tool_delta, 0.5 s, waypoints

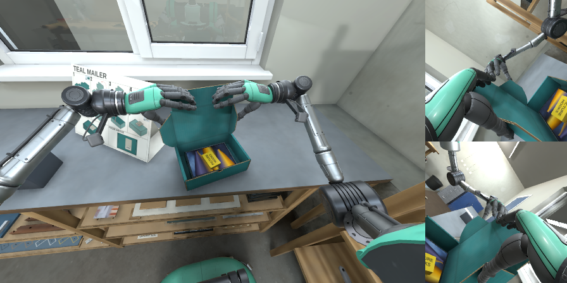R 59 257 386, -73 68 9, -66 -67 -34, 96, tips 15 -17 120, 21 103 125, 4 106 125, -13 106 122, -28 104 102. L -94 255 354, 61 68 39, -76 65 6, 96, tips 15 12 123, 21 -105 124, 4 -106 125, -12 -107 121, -28 -104 102. Base. Head -12 36. Camera 1258, 2 72 70, 100 -3 0

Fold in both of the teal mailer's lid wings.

R477440452495533503482t500522505i500490502m500489500r500487500l500490505 L501514500472496506500t501496501i500499500r500500500l500502501 B500500500
